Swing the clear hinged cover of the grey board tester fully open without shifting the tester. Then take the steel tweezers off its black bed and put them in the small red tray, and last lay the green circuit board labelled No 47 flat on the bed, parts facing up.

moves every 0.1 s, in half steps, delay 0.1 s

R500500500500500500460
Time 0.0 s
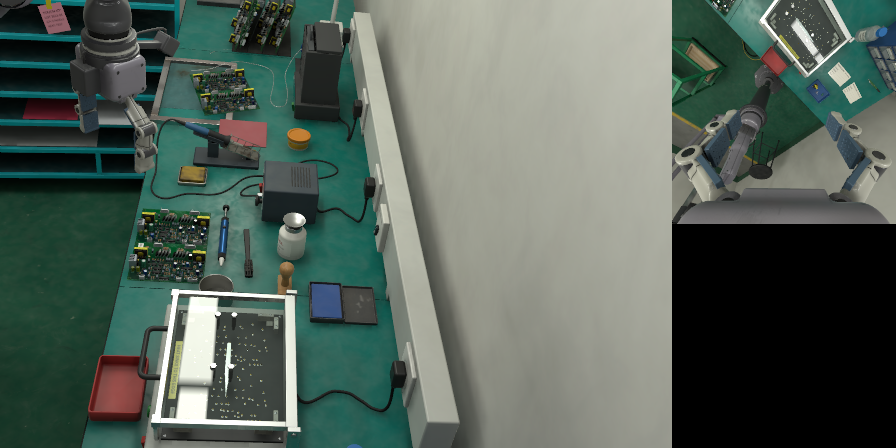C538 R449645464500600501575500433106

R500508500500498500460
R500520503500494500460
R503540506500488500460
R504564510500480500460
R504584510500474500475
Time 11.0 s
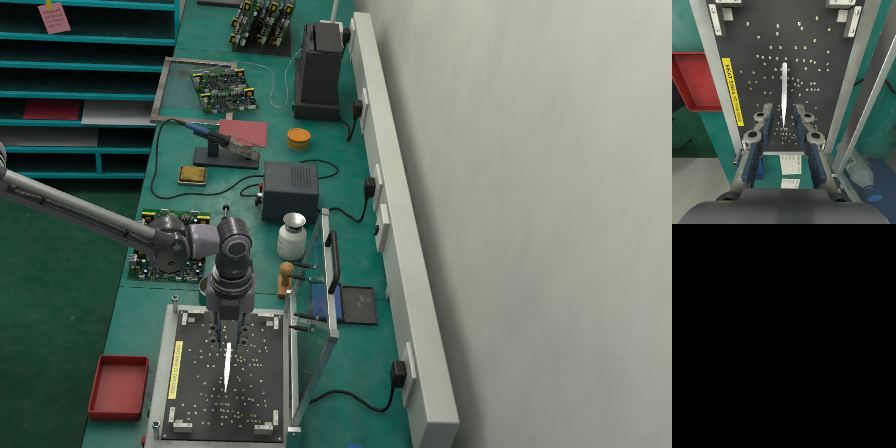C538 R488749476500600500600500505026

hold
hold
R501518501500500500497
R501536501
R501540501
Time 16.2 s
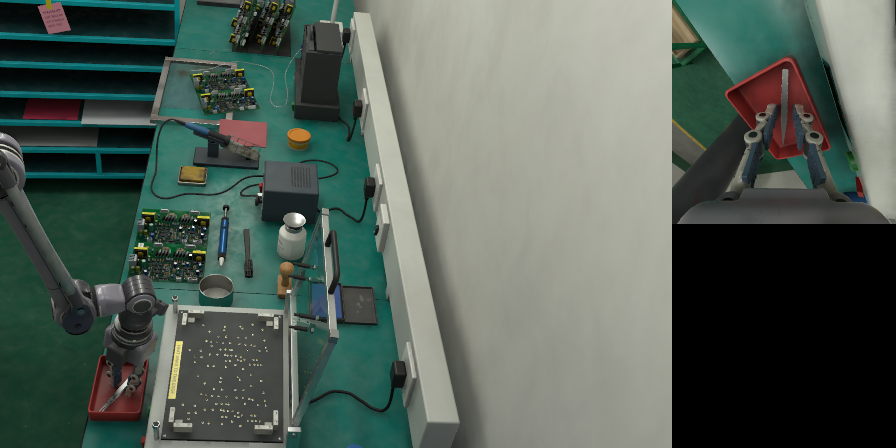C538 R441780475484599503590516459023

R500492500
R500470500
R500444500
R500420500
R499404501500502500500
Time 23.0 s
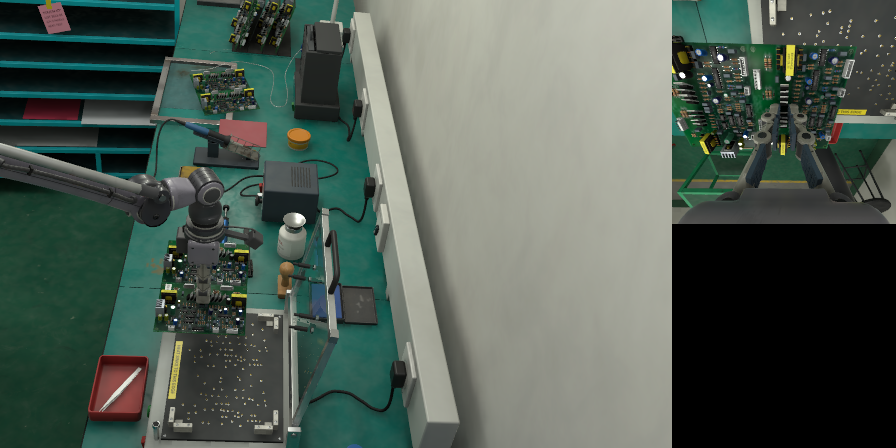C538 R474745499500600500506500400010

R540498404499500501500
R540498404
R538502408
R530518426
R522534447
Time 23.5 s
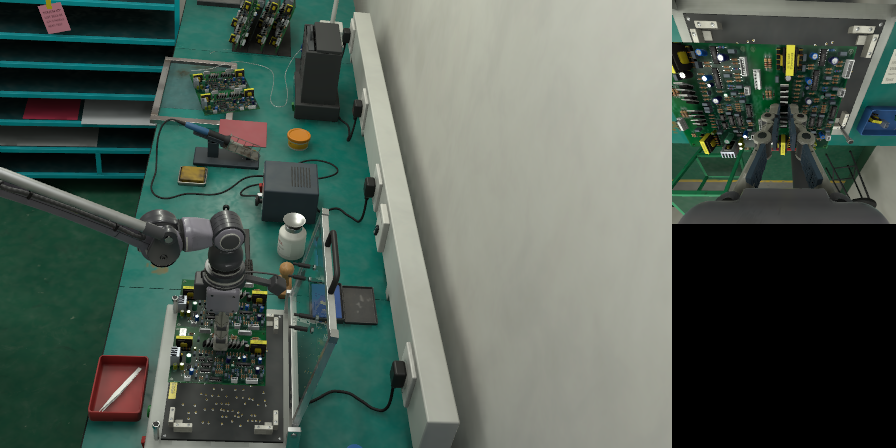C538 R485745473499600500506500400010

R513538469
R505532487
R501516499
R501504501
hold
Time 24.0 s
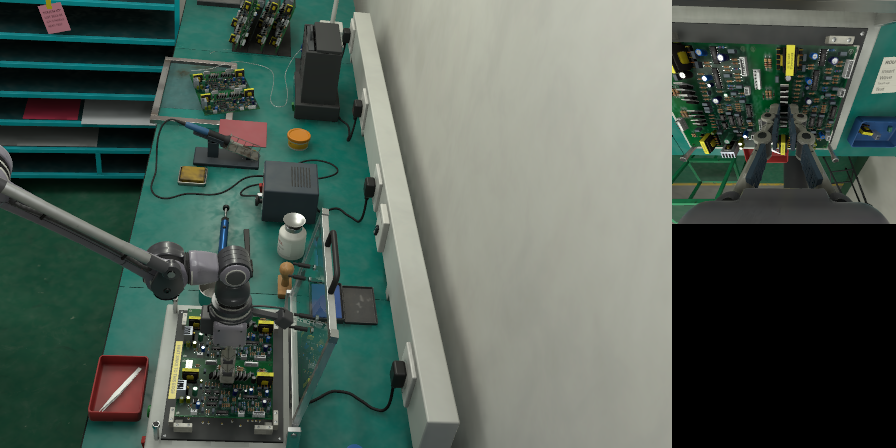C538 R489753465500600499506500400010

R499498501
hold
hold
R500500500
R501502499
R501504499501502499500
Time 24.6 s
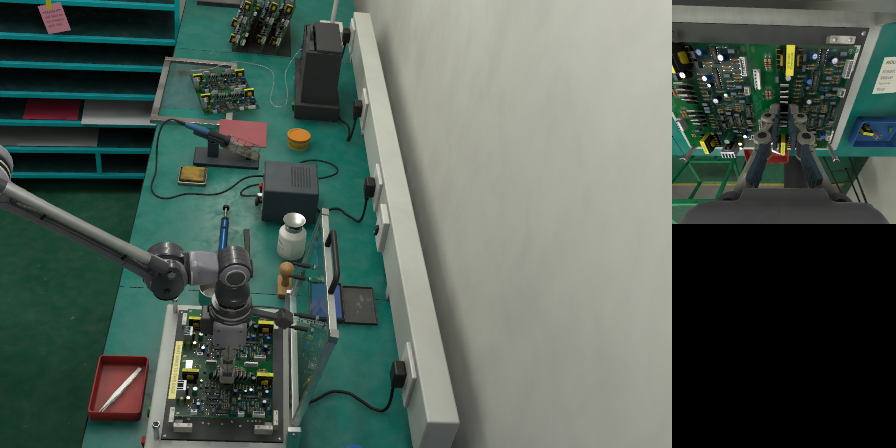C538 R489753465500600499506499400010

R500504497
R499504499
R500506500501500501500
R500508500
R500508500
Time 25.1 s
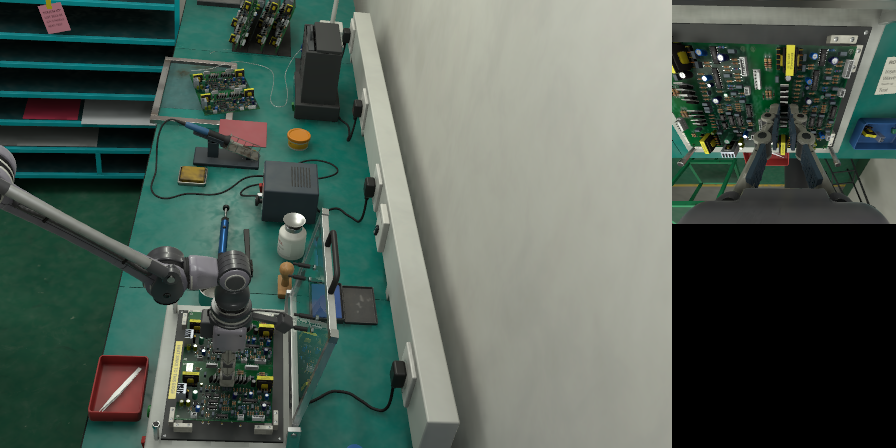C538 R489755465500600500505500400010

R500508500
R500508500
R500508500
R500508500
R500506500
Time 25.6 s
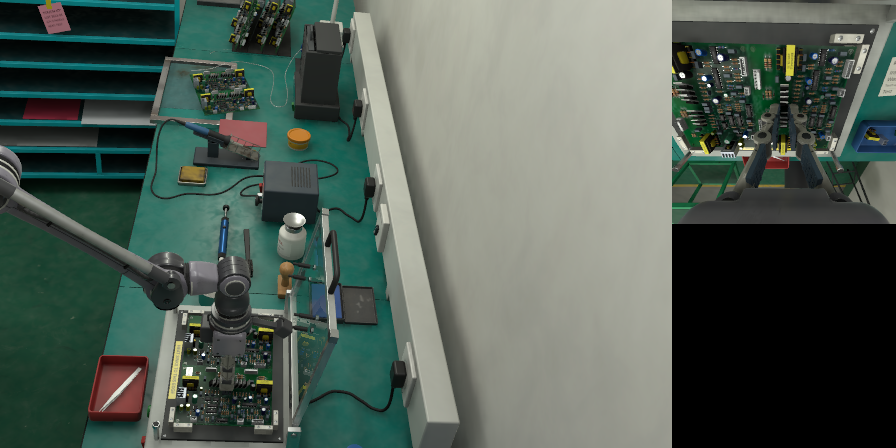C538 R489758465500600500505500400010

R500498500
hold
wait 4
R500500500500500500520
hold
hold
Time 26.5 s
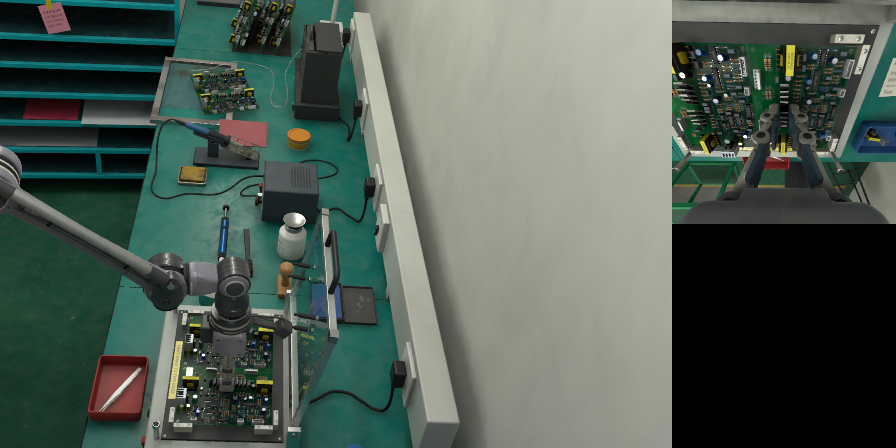C538 R489758465500600500505500400019

hold
R500494500
R499476499
R499454499
R494432500
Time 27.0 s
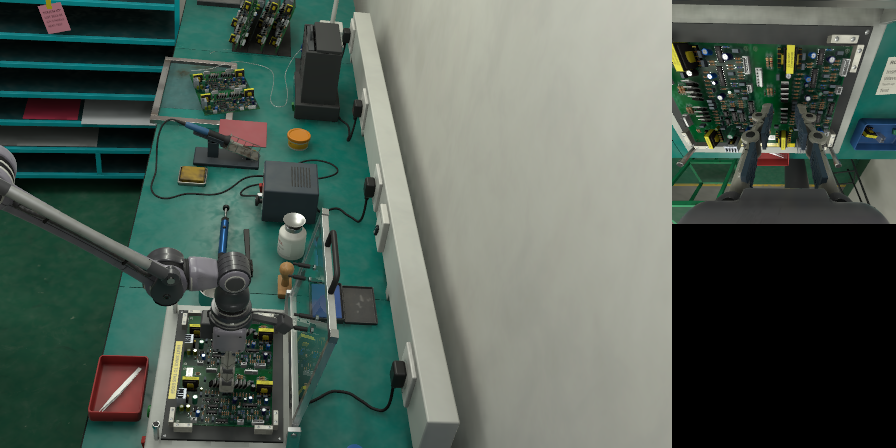C538 R489754465500600500505500400030

R486416499
R470414500
R456418499
R448428499
R448438499
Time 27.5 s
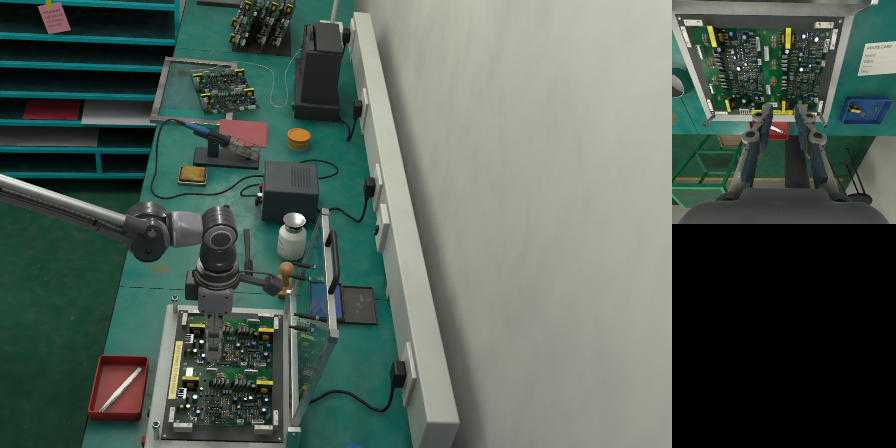C538 R481732464500600500505500400030

R455452501
R465464500
R475474499
R486484499
R494494500
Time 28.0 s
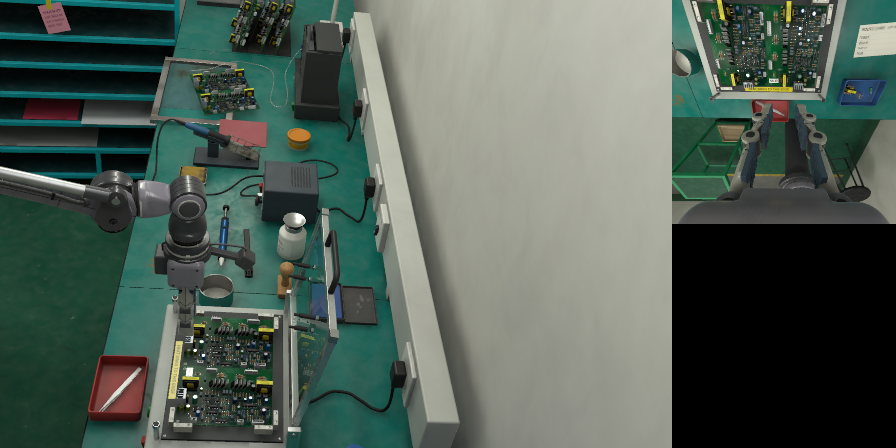C538 R471721464500600500505500400030

hold
hold
hold
hold
hold
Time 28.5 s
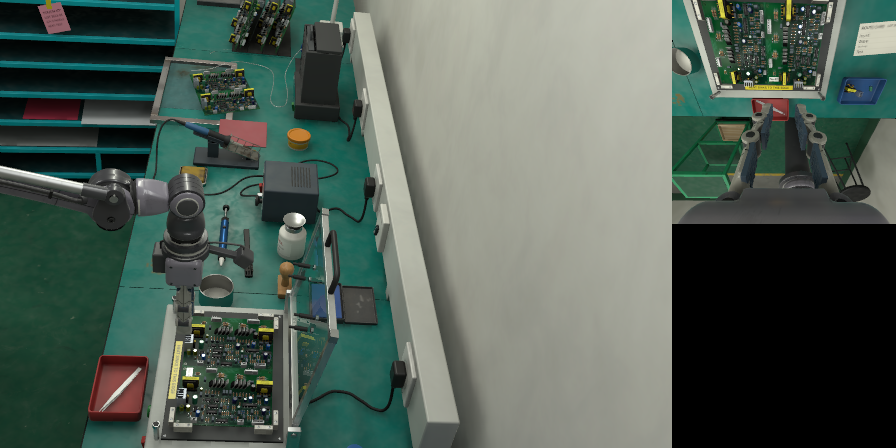C538 R471721464500600500505500400030

hold
hold
hold
hold
hold
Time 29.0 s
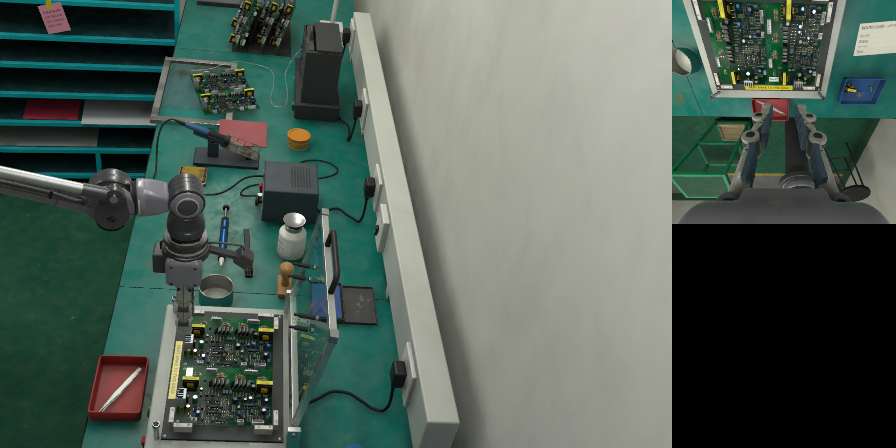C538 R471721464500600500505500400030

done
